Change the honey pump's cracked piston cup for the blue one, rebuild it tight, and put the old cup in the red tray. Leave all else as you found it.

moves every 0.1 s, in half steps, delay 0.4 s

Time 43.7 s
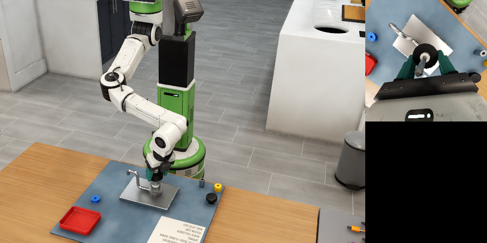C530 R483737560480594528580500560057e441667609

R500500504498390500500
R498500504500390500500
R498500504500388498500e440470521
R497500504500388498500
R497500504500390498500e437458528
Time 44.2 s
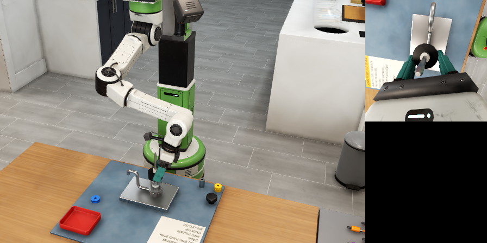C530 R484737561466594497491500600057e435662610

R496500502500390498500
R496500502500390500500
R496500500500390500500
R496500500502392500500
R496500500502400500500
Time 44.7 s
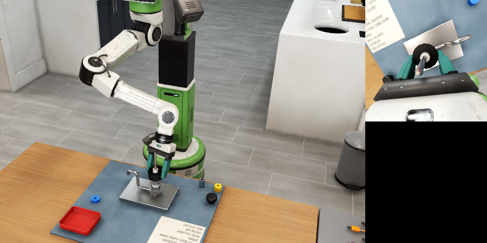C530 R483737562487594468407500536057e417651617

R498500500500412500500e506436497
R498500500500434500500
R500500500500456500500
R500500500500476500500
hold
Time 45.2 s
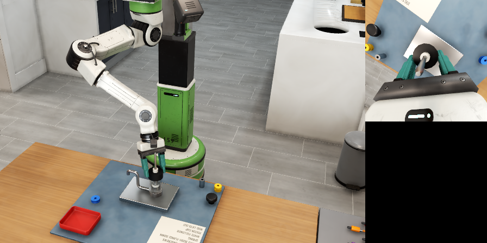C530 R482737562517594470413500451057e410640621

hold
hold
R500500502500500500515
hold
hold
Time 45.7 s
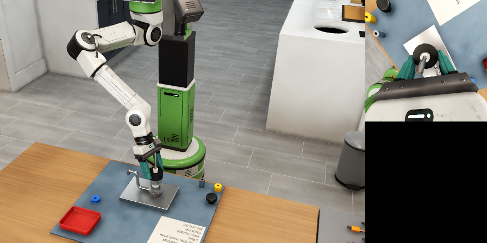C530 R482737562526594478436500423057e412632620

R500500500
hold
hold
R502498500500508500500
R502500500502524500500
R500500502502544500500
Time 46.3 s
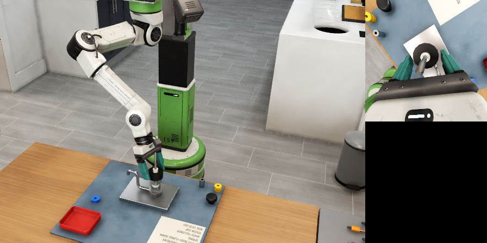C530 R482737562526594478436500423072e412632620

R502500504500566500500
R504498502498586500500
R504500500498602500500
R504500500500610500500
R504500502500612500500e545546472
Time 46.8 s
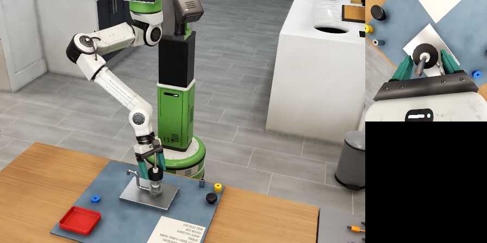C530 R482737562521594473420500439072e411635620

R504500500500612500500
R504500500500612500500
R504500498500612502500e565534470
R504500498500612502500
R504498498500612500500e558528479
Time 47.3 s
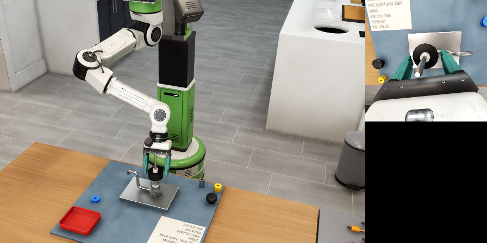C530 R483737562491594467404500529072e415650618

R502500498500612500500
R500498496500612502500
R500498496500612502500e543524491
R498498496500610500500
R498500496500610500500e522516497
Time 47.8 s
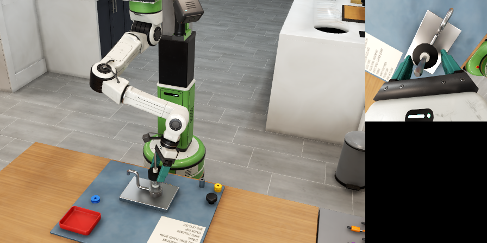C530 R484737561468594491475500597072e431660611

R498500496498610500500
R498500498498612500500e495512505
R496500498500612500500
R496498498500610500500
R496500500500610500500e457524523
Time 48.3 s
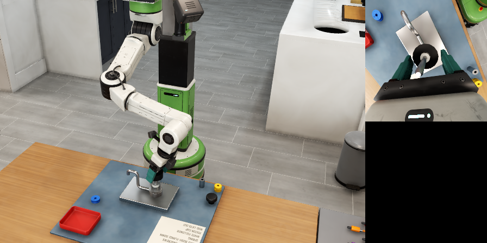C530 R483737560475594524569500572072e441666609

R494498501500612500500
R494498501500612500500
R496500502500612500500e433536548
R497500504500612500500
R498500504500612500500
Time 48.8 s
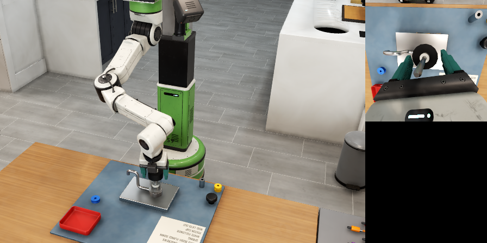C530 R483737560507594534598500479072e435671612

R498500504500606500500e453546560
R500498504500596500500
R500498504500578500500
R500500504500556500500
R500500502500536500500
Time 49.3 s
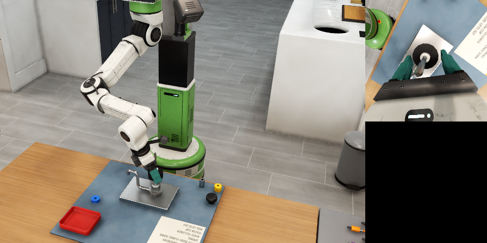C530 R482737561533594508525500403072e416684629

hold
hold
R498500500500500500500
hold
R500500500500500500460
